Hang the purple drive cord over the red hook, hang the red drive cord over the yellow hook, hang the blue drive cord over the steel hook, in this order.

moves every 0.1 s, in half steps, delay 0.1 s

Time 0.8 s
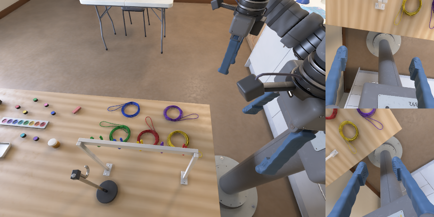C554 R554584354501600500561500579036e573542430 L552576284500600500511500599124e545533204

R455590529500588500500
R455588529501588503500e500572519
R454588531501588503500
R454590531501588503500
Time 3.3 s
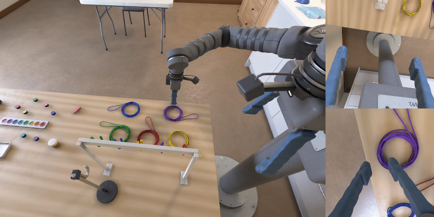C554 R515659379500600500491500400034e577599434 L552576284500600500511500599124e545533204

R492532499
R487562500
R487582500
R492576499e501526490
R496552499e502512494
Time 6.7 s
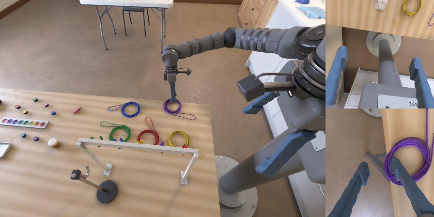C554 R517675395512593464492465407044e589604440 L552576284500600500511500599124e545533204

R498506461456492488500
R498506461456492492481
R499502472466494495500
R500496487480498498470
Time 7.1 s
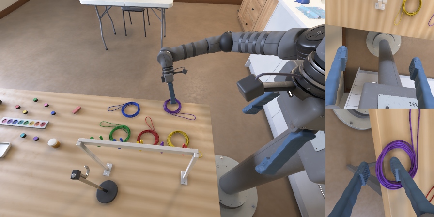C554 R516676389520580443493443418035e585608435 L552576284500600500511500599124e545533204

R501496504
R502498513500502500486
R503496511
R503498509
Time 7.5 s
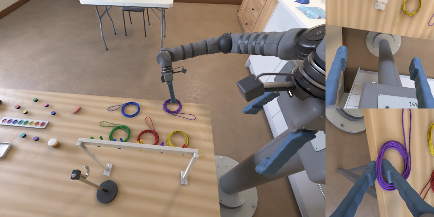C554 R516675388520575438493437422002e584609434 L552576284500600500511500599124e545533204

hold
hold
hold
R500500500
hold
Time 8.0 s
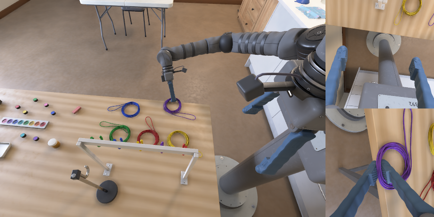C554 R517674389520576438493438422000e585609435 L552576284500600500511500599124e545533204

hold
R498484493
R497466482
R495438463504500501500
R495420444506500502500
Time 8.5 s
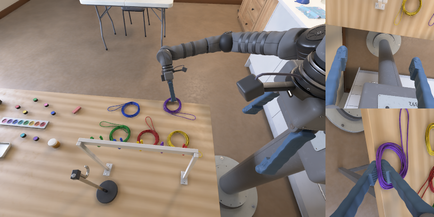C554 R516671387520576439493438421000e585608435 L552576284500600500511500599124e545533204

R493406426507502504500
R494402416509504505500
R495400412509504505500e481486494
R498400409511504506500
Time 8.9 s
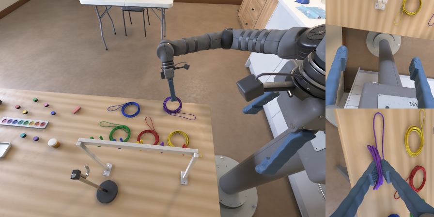C554 R515656375517580442493442419000e584604437 L552576284500600500511500599124e545533204

R503400408511504506500
R510402406510504508500
R517404409512504508500
R526406408512504508500
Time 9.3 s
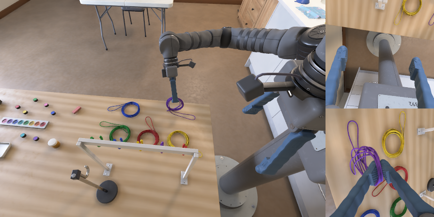C554 R516640360513584447494448415000e580601435 L552576284500600500511500599124e545533204

R534406408512504508500
R538408409514506509500
R541412406514506509500
R538418403515506507500
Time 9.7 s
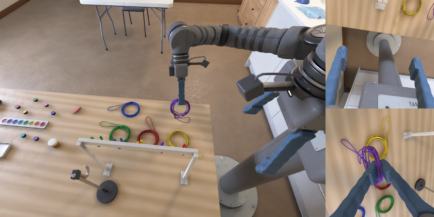C554 R521624345507589454494455411000e573597431 L552576284500600500511500599124e545533204

R532428395515504507500e426464431
R524438388515504507500e419464414
R513456378512504508500
R503470375510504508500
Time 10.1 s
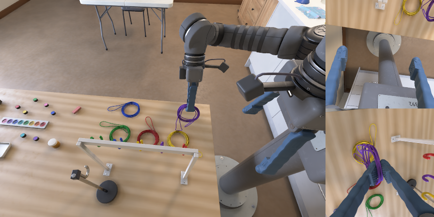C554 R526613327502593462493462408000e561590421 L552576284500600500511500599124e545533204

R498484384509504505500
R494490403507502504500
R495496437
hold
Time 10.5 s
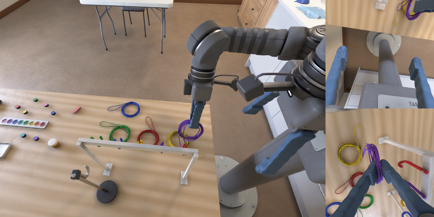C554 R526610309498595468492468406000e549585404 L552576284500600500511500599124e545533204

hold
hold
hold
hold
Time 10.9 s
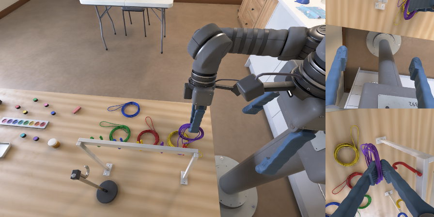C554 R525610307498595468492468406000e548584400 L552576284500600500511500599124e545533204

hold
hold
hold
hold
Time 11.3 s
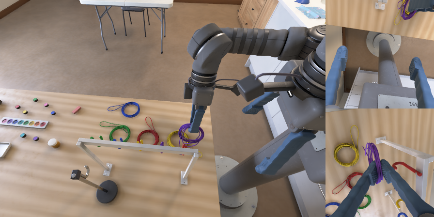C554 R525610307498595467492467406000e548584400 L552576284500600500511500599124e545533204

hold
hold
hold
hold
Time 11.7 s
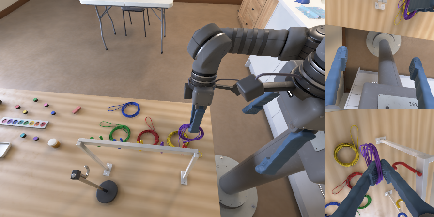C554 R525610307498595467492467406000e548584401 L552576284500600500511500599124e545533204

hold
hold
hold
hold
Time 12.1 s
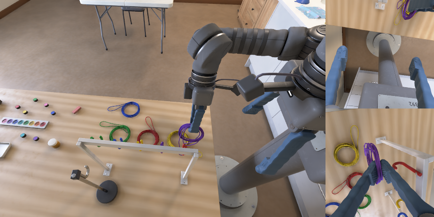C554 R525610307498595467492467406000e548584401 L552576284500600500511500599124e545533204

hold
hold
hold
hold
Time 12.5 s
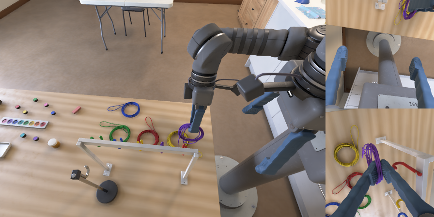C554 R525610307498595467492467406000e548584401 L552576284500600500511500599124e545533204

hold
hold
hold
hold
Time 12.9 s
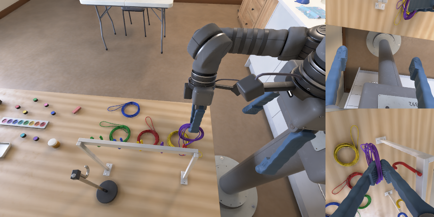C554 R525610307498595467492467406000e548584401 L552576284500600500511500599124e545533204

hold
hold
hold
hold
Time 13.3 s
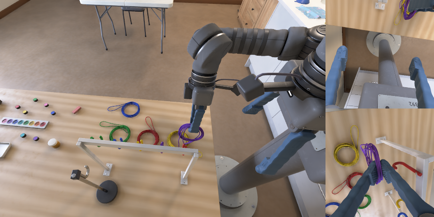C554 R525610307498595467492467406000e548584401 L552576284500600500511500599124e545533204

hold
hold
hold
hold
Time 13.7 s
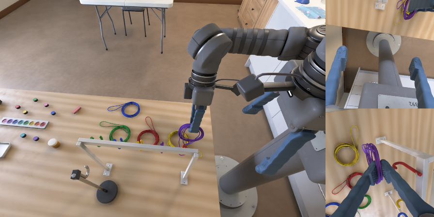C554 R525610307498595467492467406000e548584401 L552576284500600500511500599124e545533204

hold
hold
hold
hold
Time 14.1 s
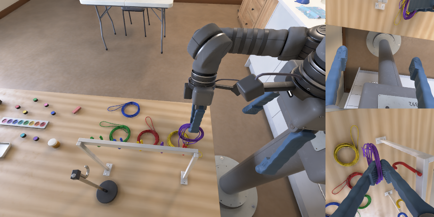C554 R525610307498595467492467406000e548584401 L552576284500600500511500599124e545533204

hold
hold
hold
hold
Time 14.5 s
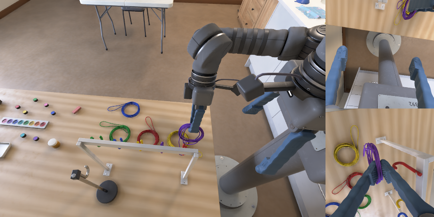C554 R525610307498595467492467406000e548584401 L552576284500600500511500599124e545533204

hold
hold
hold
hold
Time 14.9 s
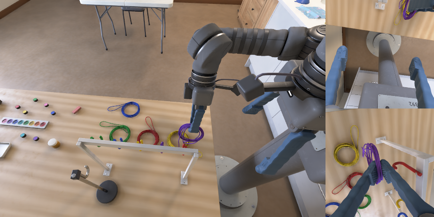C554 R525610307498595467492467406000e548584401 L552576284500600500511500599124e545533204

hold
hold
hold
hold
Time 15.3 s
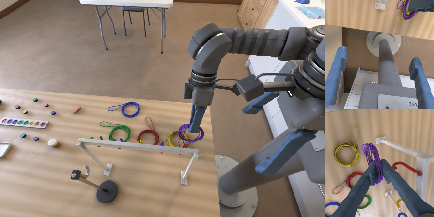C554 R525610307498595467492467406000e548584401 L552576284500600500511500599124e545533204

hold
hold
hold
hold
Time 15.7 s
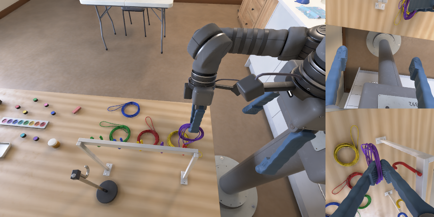C554 R525610307498595467492467406000e548584401 L552576284500600500511500599124e545533204

hold
hold
hold
hold
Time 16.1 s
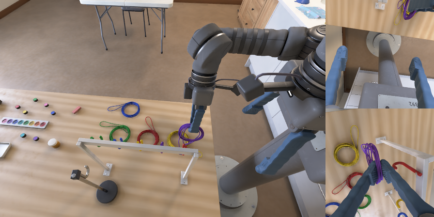C554 R525610307498595467492467406000e548584401 L552576284500600500511500599124e545533204

hold
hold
hold
hold
hold
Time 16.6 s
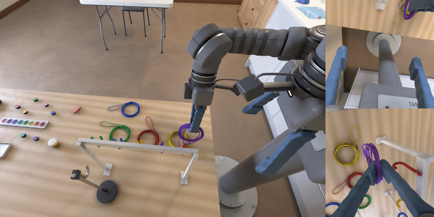C554 R525610307498595467492467406000e548584401 L552576284500600500511500599124e545533204

hold
R499500497500502500500
R497500484
R494502467
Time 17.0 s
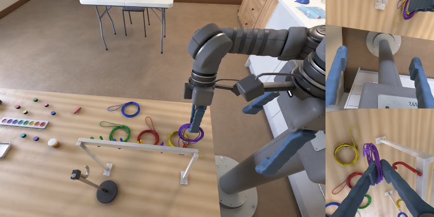C554 R525610307498595467492467406000e548584400 L552576284500600500511500599124e545533204

R491504444
R487506430
R486510428499500502500
R488516435
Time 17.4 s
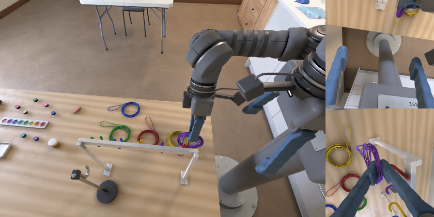C554 R524610298498595468492468406000e545584394 L552576284500600500511500599124e545533204

R491528457
R497538478e501532484
R499542496
R501536503
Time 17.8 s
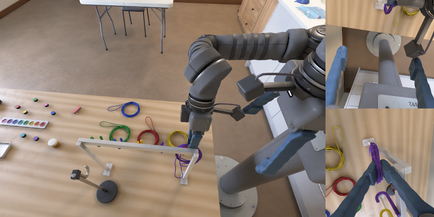C554 R522615291497595468492467406000e543585387 L552576284500600500511500599124e545533204

hold
R499510502
hold
hold
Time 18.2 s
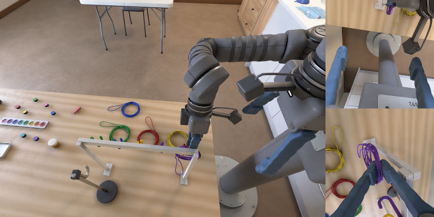C554 R522619291497594467492467406000e544589387 L552576284500600500511500599124e545533204

hold
hold
hold
hold
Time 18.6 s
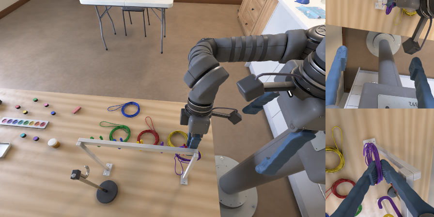C554 R522619291497594467492467406000e544589387 L552576284500600500511500599124e545533204

hold
hold
hold
hold
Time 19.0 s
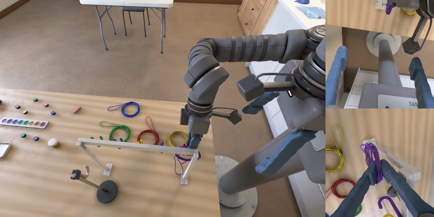C554 R522619291497594467492467406000e544589387 L552576284500600500511500599124e545533204

hold
R498500506500502500516
R498500512
R498500514
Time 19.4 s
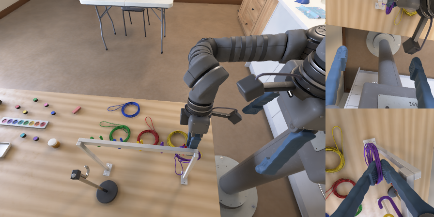C554 R522619292497594467491467406000e544589387 L552576284500600500511500599124e545533204

R500500513
R499498510
R500494506
R501478504
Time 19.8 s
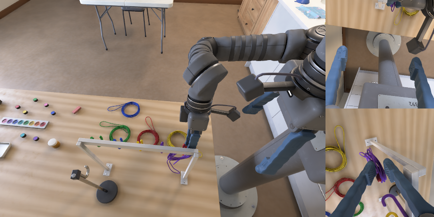C554 R522619294497594467491467406016e545590389 L552576284500600500512500599124e545533204

R501464511501502498500
R503460541499516491500
R506468571494534481504
R499494588488552473500
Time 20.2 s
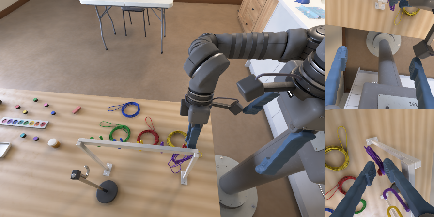C554 R523613297497594467486467407016e545587391 L552576284500600500511500599124e545533204

R485522584486566466500e541566568
R467546561485572461500e541580543
R452560537485576461500e536584518
R439568518485578461500e530584499
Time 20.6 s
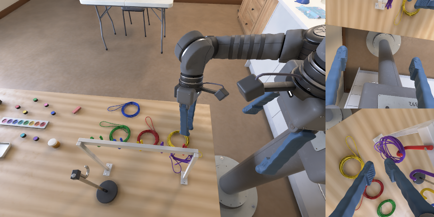C554 R520617310501591459447466422020e551595402 L552576284500600500511500599124e545533204

R435570506485578461500
R432572501483578461500
R431574498483578461500
R429574498485578463500
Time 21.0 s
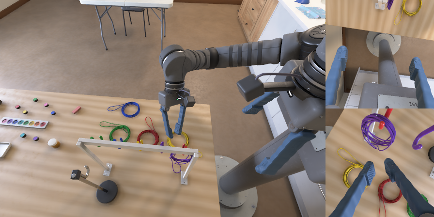C554 R509628311502587450413477457020e556608400 L552576284500600500511500599124e545533204

R432574497485576463500
R437564498487568468500e521550473
R448554498490556473500e516536482
R466534500493536483500
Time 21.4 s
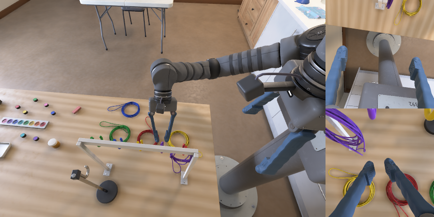C554 R498640311497582443400495497020e560619395 L552576284500600500511500599124e545533204

hold
hold
hold
hold
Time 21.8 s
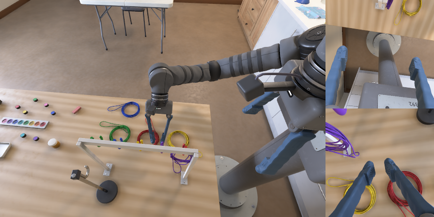C554 R495643311495581442400501509020e561622394 L552576284500600500511500599124e545533204

hold
hold
R531528483487500502500
R563558468473500504500
R591582454463500505500
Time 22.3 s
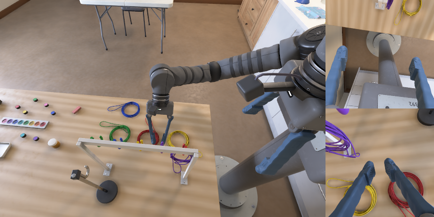C554 R497645309495579439400500509020e562623394 L552576284500600500511500599124e545533204

R593582453460500506500
R568560466470500503500
hold
hold
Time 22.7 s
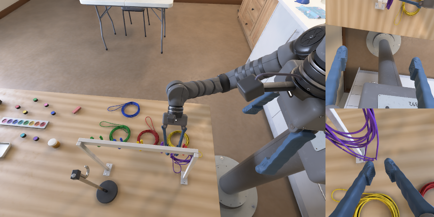C554 R510657303493566425400499509020e581642393 L552576284500600500511500599124e545533204

hold
R501500498500500500500
hold
R499508491
R494520479
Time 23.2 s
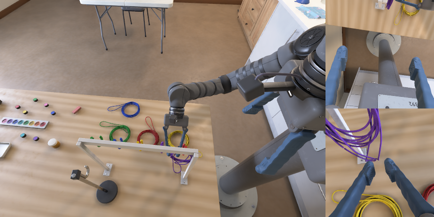C554 R511657302493564424400499509020e583644393 L552576284500600500511500599124e545533204

R490532465
R492538455
R494534462
R497520476
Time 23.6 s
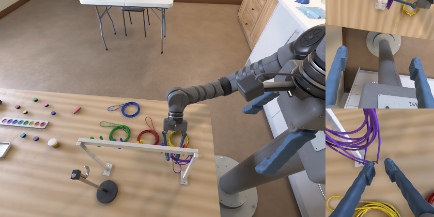C554 R510661297493564424400500509020e582644389 L552576284500600500511500599124e545533204

hold
hold
R501500498500500500480
hold
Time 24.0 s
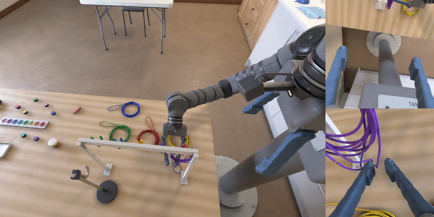C554 R510664295493564424400499509020e582645387 L552576284500600500511500599124e545533204

hold
hold
hold
hold
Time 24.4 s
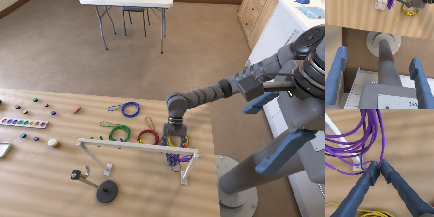C554 R510664294493564424400499509000e582645387 L552576284500600500511500599124e545533204

hold
hold
hold
hold
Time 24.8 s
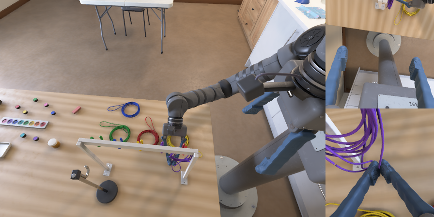C554 R510664294493564424400499509000e582645387 L552576284500600500511500599124e545533204

hold
hold
hold
hold
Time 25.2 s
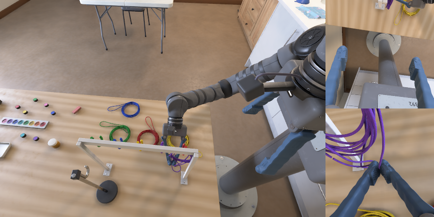C554 R510664294493564424400499509000e582645387 L552576284500600500511500599124e545533204

R502484520502492507500
R503462541506484513500
R508434566511470523500
R511414575515456530500e453434573
